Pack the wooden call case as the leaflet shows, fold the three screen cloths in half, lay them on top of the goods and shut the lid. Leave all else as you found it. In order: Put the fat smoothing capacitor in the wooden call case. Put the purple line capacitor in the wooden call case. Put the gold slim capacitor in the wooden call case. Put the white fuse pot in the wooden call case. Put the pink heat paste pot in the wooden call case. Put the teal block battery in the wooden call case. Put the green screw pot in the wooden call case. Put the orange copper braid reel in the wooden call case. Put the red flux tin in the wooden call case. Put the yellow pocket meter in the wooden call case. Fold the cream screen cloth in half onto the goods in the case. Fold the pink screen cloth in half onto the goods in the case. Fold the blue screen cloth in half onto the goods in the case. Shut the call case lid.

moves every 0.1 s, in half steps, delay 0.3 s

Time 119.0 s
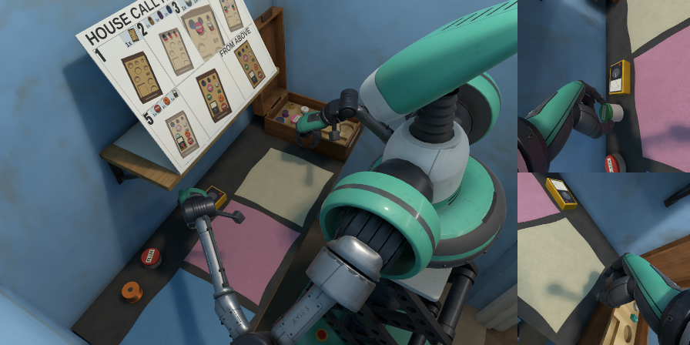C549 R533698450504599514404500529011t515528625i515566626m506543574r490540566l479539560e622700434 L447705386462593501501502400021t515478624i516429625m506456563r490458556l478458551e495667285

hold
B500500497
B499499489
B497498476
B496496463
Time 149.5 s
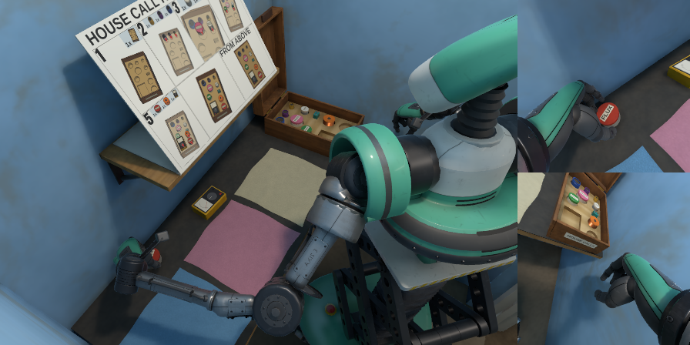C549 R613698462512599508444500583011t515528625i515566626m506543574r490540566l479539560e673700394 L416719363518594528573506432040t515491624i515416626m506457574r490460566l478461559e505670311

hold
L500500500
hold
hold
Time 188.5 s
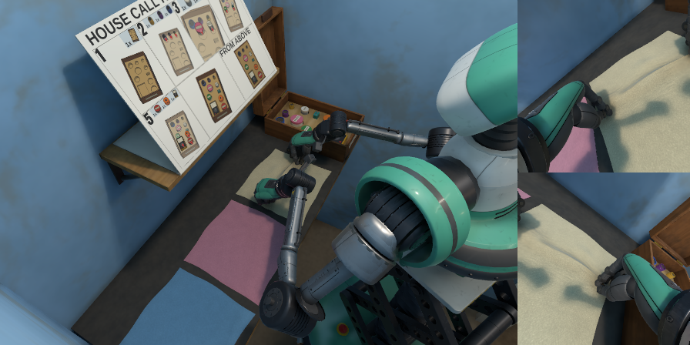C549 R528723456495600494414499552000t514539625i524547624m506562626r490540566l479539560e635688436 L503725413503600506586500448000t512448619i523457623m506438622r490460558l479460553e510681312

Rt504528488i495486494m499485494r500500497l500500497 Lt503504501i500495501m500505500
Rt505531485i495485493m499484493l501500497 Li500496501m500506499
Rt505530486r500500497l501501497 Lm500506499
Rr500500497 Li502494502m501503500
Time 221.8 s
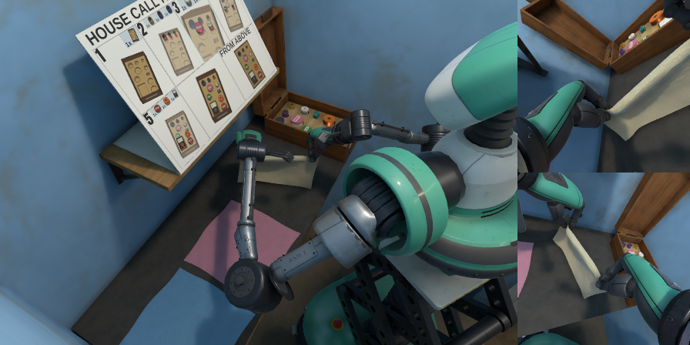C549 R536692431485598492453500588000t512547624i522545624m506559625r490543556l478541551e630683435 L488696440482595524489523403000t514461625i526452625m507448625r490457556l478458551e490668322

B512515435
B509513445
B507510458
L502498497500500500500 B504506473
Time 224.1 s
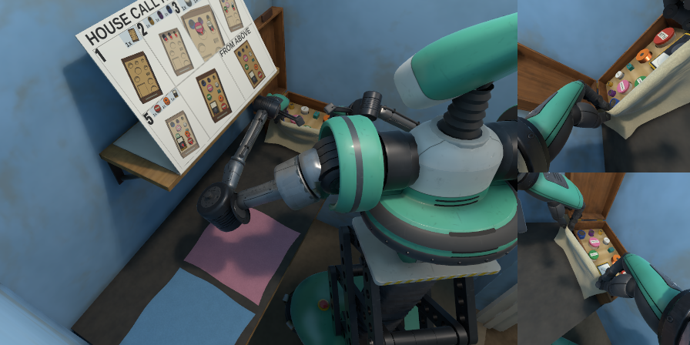C549 R553692455483598498486500599000t512547624i522545624m506559625r490543556l478541551e642683427 L511697480491595529457522413000t514461625i526452625m507448625r490457556l478458551e473669369

R525510542 L524508542502498501500
R525508542500498500500 L524508542
R524510544 L524508542497498501500
R524510544498500499500 L522506541496498500500
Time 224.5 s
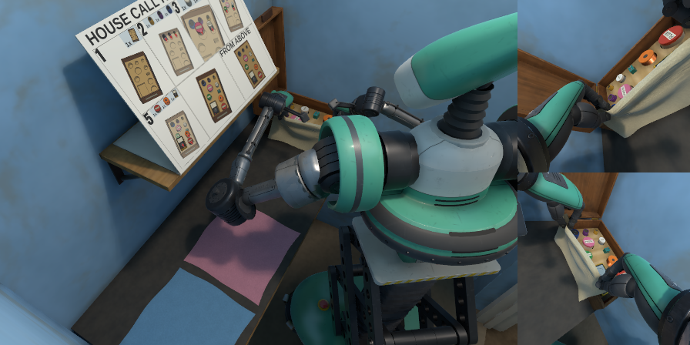C549 R557694463483598498486500599000t512547624i522545624m506559625r490543556l478541551e647682427 L515699488490595529457522412000t514461625i526452625m507448625r490457556l478458551e477674376

R524508544496500498500 L521506542491498500500
R523508543494500499500 L519506541487500500500
R521508542494500499500 L518506539482500500500
R518508539495500497500e508486511 L517506536481500501500
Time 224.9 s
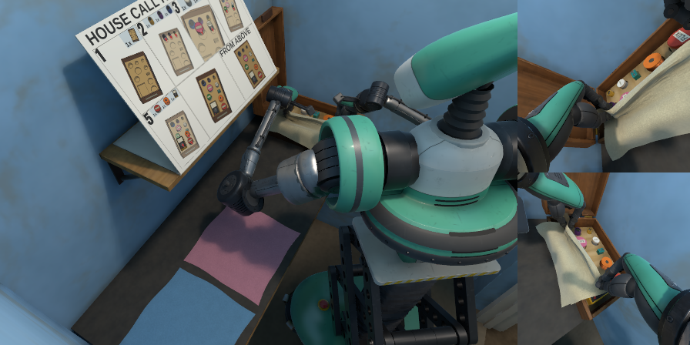C549 R562696472483599497485501599000t512547624i522545624m506559625r490543556l478541551e651682428 L520700496489596527458521411000t514461625i526452625m507448625r490457556l478458551e483677386

R517508536495500497500e507486513 L516504533481500501500
R516510533496502498500 L516504533481500501500
R516510533496502498500 L515506532481500501500
R516510533497502496500 L516506531481500501500
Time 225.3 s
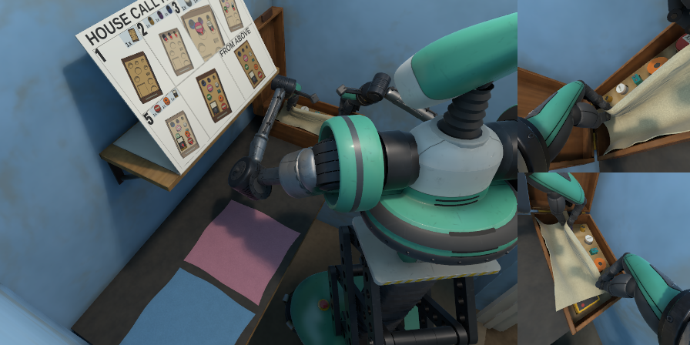C549 R567698481485599492485505599000t512547624i522545624m506559625r490543556l478541551e653679429 L524702504489598516459510409000t514460625i526452625m507448625r490457556l478458551e490677399

R516510531497502496500 L514508530481502501500
R513510527497504496500 L515508528481502501500
R511508522499504497500 L511506522484502501500
R509508518499504497500 L510504516487502502500
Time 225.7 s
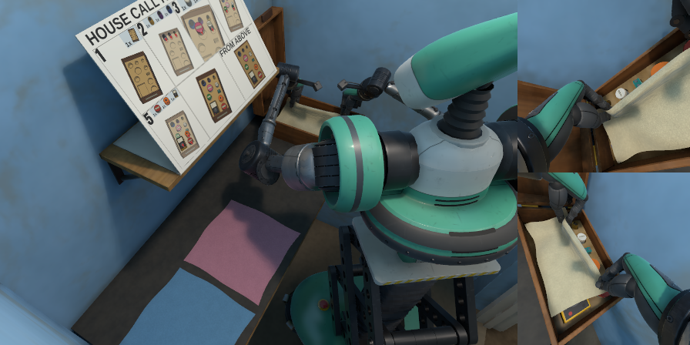C549 R570701488487599489486509599000t512547624i522545624m506559625r490543556l478541551e653678431 L527703511488599502459497409000t514460625i526452625m507448626r490457556l478458551e497674411

R505506512 L505502512492502503500
R502502505501502498500 L503500506495502502500
R502500501 L501500503
hold
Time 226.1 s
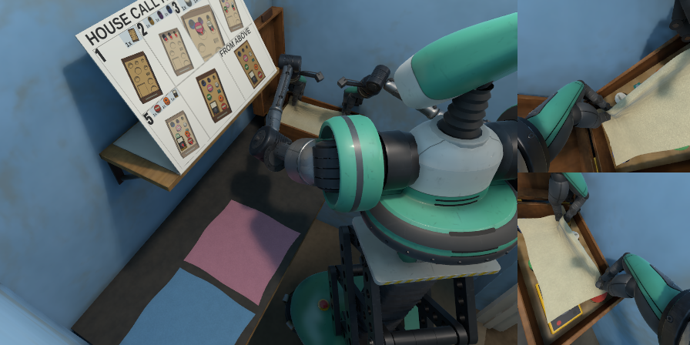C549 R573703493488599488489510599000t512547624i522545624m506559625r490543556l478541551e652677432 L529705515487599490458485411000t514460625i526452625m507448626r490457556l478458551e504669419

hold
R500500500
Rt506527487
R499502497t505517493i499496498m500490496r500500502l500500501 L499502497t504478491i496506497m498508495r500501502l500501501
R499504497t503496499i502510502m501500499r500499504l501497503 L499504497t502497497i498494500m499495498r500501504l500501503
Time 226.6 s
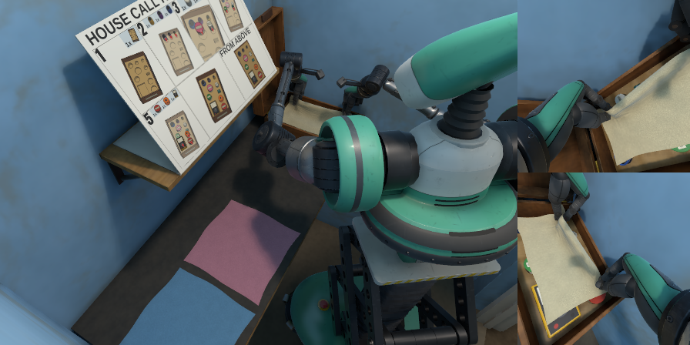C549 R573703494489599489490510599000t512547624i522545624m506559625r490543556l478541551e652676432 L529705516486598487457483411000t514460625i526452625m507448626r490457556l478458551e505667421

R497506496t503485500i502519501m501506500r500499506l501498505 L497504496t502511499i499485501m500487499r500503507l501503506
R497506496t503479500i502517501m501507500r500499504l500499504 Lt502514499i500483500m501486500r500502507l501502507
Rt502481501i501513501m500507501l500500503 L499500497t501514500i499485499r500501505
Rt500491500i500506500m500503500r500500502 Lt500506501i499494500m500496501
R501498498t500498500l500500502 Lt500501501i499499500m500500501r500500502
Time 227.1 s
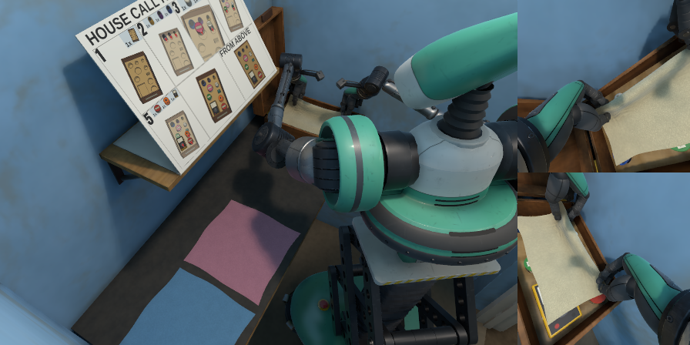C549 R573704493489599489490510599000t513543623i523553625m506561625r490542560l479539554e652677432 L529706516486598488457483411001t515461624i524446626m506443624r490459560l478460554e505668421

Rt500501500m500499500r500500502 Ll500500501
Rr500500502l500500502 Lm500501500
hold
R500498500r500499501l501500501 L500498500
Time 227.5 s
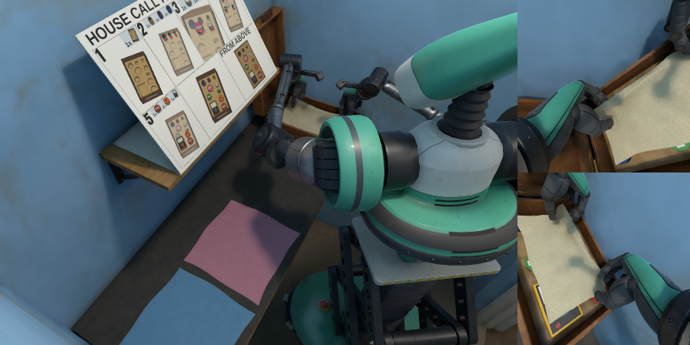C549 R572704493489599489489510599025t515526624i524566625m506567625r490541564l478539558e652677432 L529706515486598488457483411025t515473625i524433625m507433626r490460566l479461559e505668421

R500494500r500499501 L501492503503500499500
R500488500 L503484504508500497500
R499482497 L503480506513500496500
R499478497502500501500 L505478507517500493500
R497474496504500500500 L504476509520500492500
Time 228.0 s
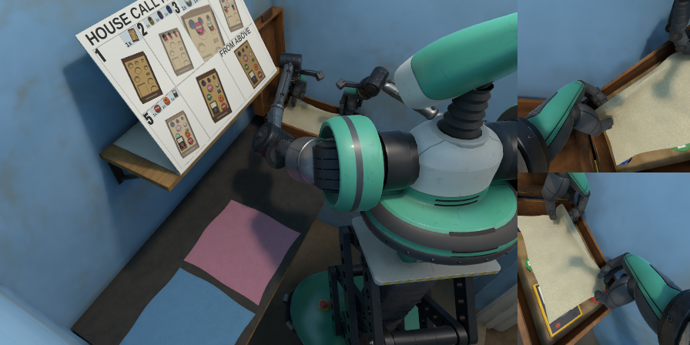C549 R573704493489599489490510599024t515527624i524567625m506566625r490541566l479539559e652677432 L529706516486598488457483411024t515473625i524433625m507434625r490460566l478461560e505668421

R498474495506500501500 L507474508522500493500
R497474494506500501500 L505474507522500493500
R498476495504500500500 L503474504522500491500
R497478496504500500500 L500478500520498492500
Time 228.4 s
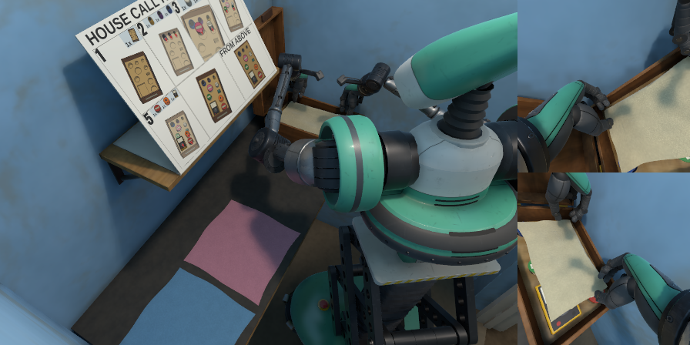C549 R572699493489599491490508599024t515527624i524567625m506566625r490540566l479539560e652676433 L530700518491600502456497410024t515473625i524433625m507434625r490460566l478461560e503670418

R497484496504500500500 L499484497516498495500
R501492498 L498490499
hold
R500498500
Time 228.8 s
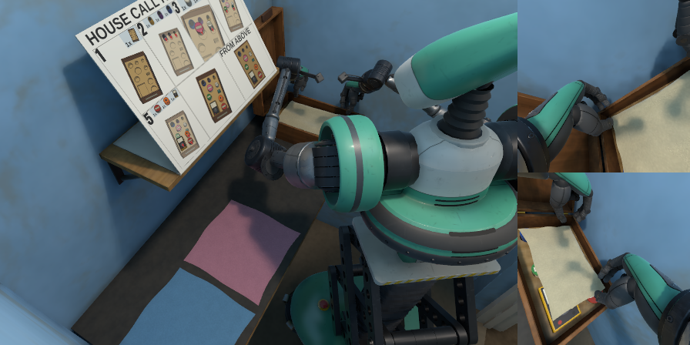C549 R572694492488599494489504599024t515527624i524567625m506566625r490540566l479539560e652675433 L531696519496599516457513411024t515473625i524433625m507434625r490460566l478461560e500673413

hold
hold
hold
R495502493504500500500
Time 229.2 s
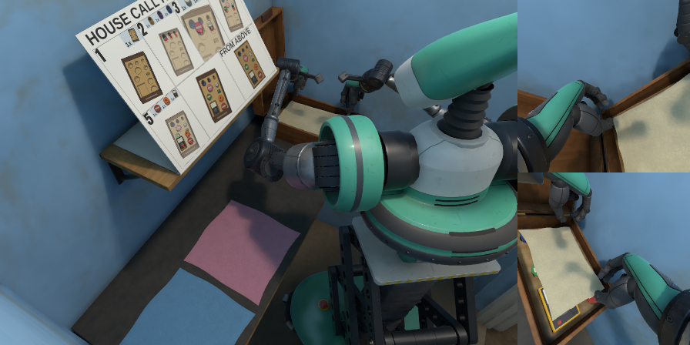C549 R572694492488599495489504599024t515527624i524567625m506566625r490540566l479539560e652675433 L531695519496598519457515411024t515473625i524433625m507434625r490460566l478461560e499674412

R489506486507502499500
R482510477510502498500
R478512473515504497500
R474516464518504496500
R471518460520504497500e489512490
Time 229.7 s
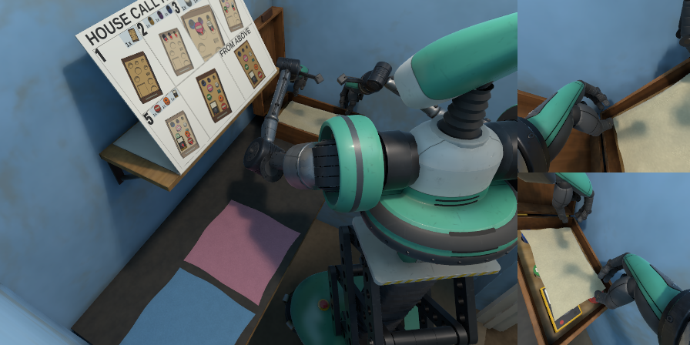C549 R571694490489599498490501599024t515527624i524567625m506566625r490540566l479539560e652676433 L531695519496598519457515411024t515473625i524433625m507434625r490460566l478461560e499674412

R468518458520504497500e487510491
R468518458520506497500
R470524462517504498500
R477532470513502498500
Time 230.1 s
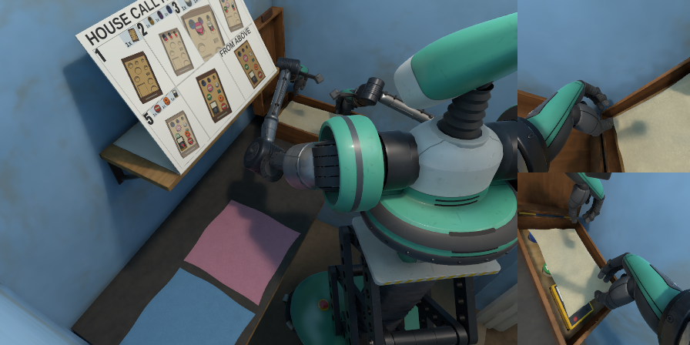C549 R566698484491599510493489599024t515527624i524567625m506566625r490540566l479539560e650679430 L531695519496598519457515411024t515473625i524433625m507434625r490460566l478461560e499674412

R486534479508502497500
R493532487
R497524494
R497516496
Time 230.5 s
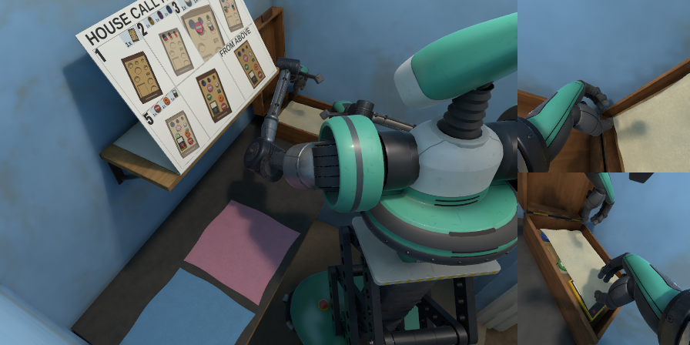C549 R560703477493597522495477597024t515527624i524567625m506566625r490540566l479539560e647682428 L531695519496598519457515411024t515473625i524433625m507434625r490460566l478461560e499674412

hold
hold
hold
hold
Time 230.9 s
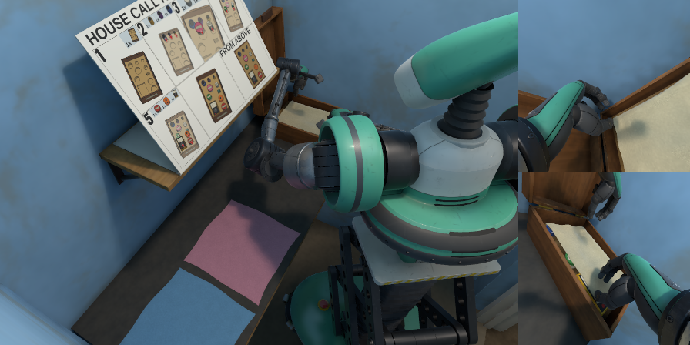C549 R559708475494597524496476597024t515527624i524567625m506566625r490540566l479539560e646683426 L531695519496598519457515411024t515473625i524433625m507434625r490460566l478461560e499674412

R500502500
R500504500
R500504500
R501504498
hold
R500504500
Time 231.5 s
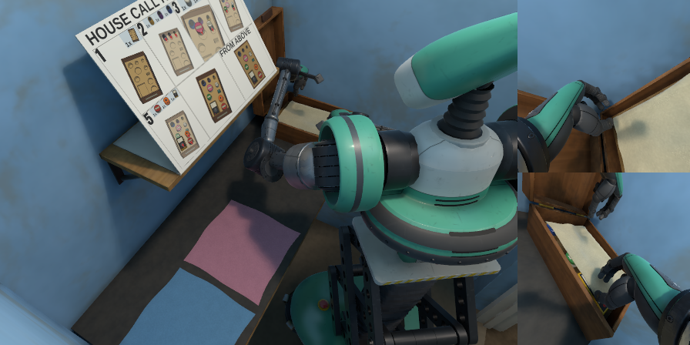C549 R558708475494597524496476597024t515527624i524567625m506566625r490540566l479539560e646684426 L531695519496598519457515411024t515473625i524433625m507434625r490460566l478461560e499674412

R500498500
R500498500
hold
hold
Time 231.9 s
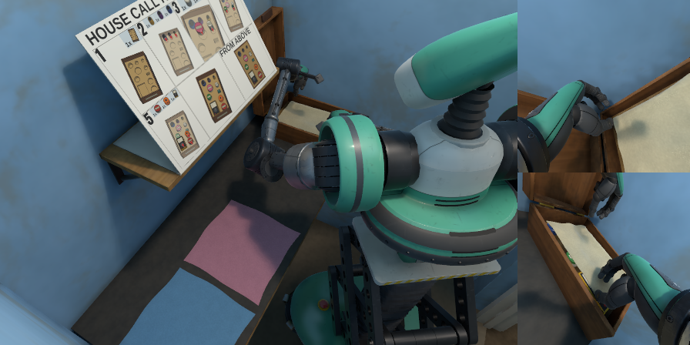C549 R558709475494597524496476597023t515528624i524567625m506566625r490540566l479539560e646684425 L531695519496598519457515411024t515473625i524433625m507434625r490460566l478461560e499674412

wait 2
R502502501
hold
R504502502
R503502504
R505502507
R506502510
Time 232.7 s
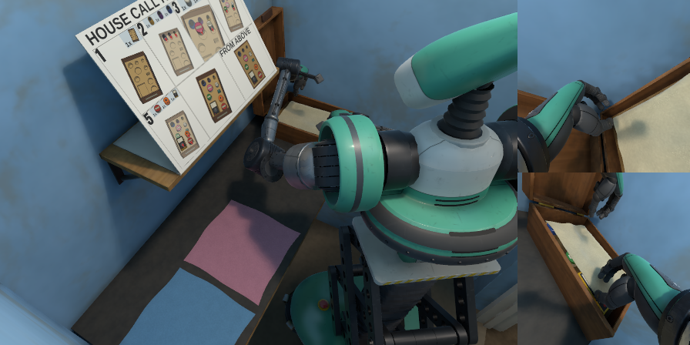C549 R559709475494597524496476597024t515528624i524567625m506566625r490540566l479539560e647684425 L531695519496598519457515411024t515473625i524433625m507434625r490460566l478461560e499674412

R507502513
R507502513t499498501
R507502513
R507502513
